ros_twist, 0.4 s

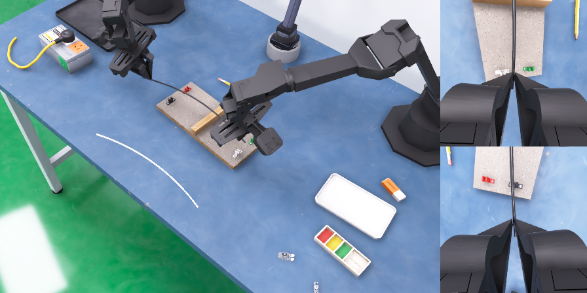R 392 -202 84, -19 18 -96, 98 11 -17, 3. L 411 110 82, -26 -8 -96, -93 27 23, 2. Camera 998 430 911, -51 -33 -80, -57 82 3

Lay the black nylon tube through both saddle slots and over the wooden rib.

right_twist: {linear: {x: -0.133, y: 0.091, z: -0.039}, angular: {x: 0.05, y: 0.43, z: -0.20}}
right_gripper: {position: 0.000}
left_twist: {linear: {x: -0.065, y: 0.086, z: -0.037}, angular: {x: -0.07, y: 0.37, z: -0.09}}
left_gripper: {position: 0.000}
